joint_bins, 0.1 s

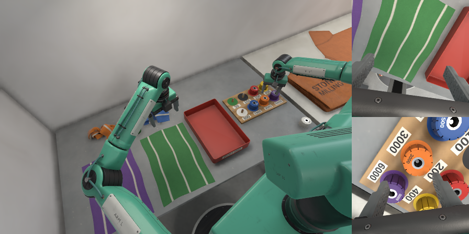R joints -3 90 -17 93 -91 70 -122, 441 -657 87, 0 -1 -100, 82 58 0, 68. L joints 80 11 -62 91 80 -116 75, 568 -16 316, 0 0 -100, 0 -100 0, 110. Torso joints 687. Base. Camera 132 205 957, 50 -32 -80, -63 -77 -9

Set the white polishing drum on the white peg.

135 144 104 136 141 109 124 157 129 128 128 128 128 128 128 255 127 128 128 128
